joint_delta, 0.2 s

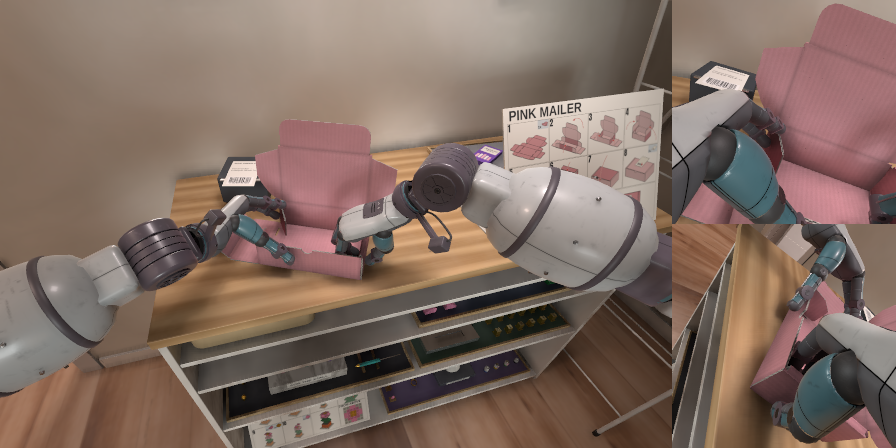R joints 89 45 -65 112 74 -62 -23, 686 -55 25, 19 -4 -98, 19 98 0, 13, tips 22 44 151, 30 78 153, 6 78 153. L joints 65 55 -50 120 28 -41 99, 732 114 56, 27 -73 -63, -96 -27 -10, 119, tips 20 13 152, 36 -132 153, 5 -127 155. Torso joints 412. Base. Head 0 41. Camera 227 0 513, 76 0 -65, 0 -100 0

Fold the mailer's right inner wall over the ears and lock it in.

R500499500498501500499497t500502500i500499500m500500500 L503499495494517492499486t501494502i494507502m500500500 B500500500
